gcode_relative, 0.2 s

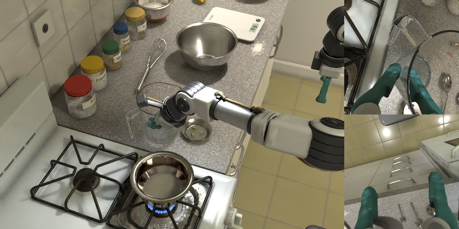R 339 -33 206, 0 0 -100, 0 100 0, 72. L 738 155 118, 60 -15 -78, 2 -98 20, 3. Camera 405 854 939, 26 -65 -72, -93 -36 -1

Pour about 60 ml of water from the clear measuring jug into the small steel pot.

T1 G91 G1 X0.1 Y0.3 Z0.0
T2 G91 G1 X1.3 Y2.8 Z-5.4 A-0.1 B-0.1 C-3.8 S0.0
